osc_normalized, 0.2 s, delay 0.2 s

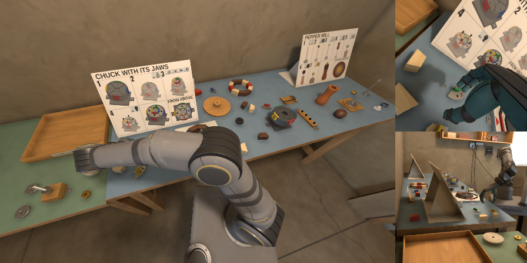R 244 460 926, 0 0 -100, 100 6 0, 45, tips 12 10 105, 18 68 105, 3 68 106. Base. Camera 12 166 1430, 59 5 -81, 8 -100 0

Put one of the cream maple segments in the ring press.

[-0.049, 0.065, -0.049, 0.003, 0.000, -0.024, -0.12, 0.000, 0.000, 0.000, 0.000, 0.000, 0.000, 0.000, 0.000, 0.000, 0.000, 0.000, 0.000]
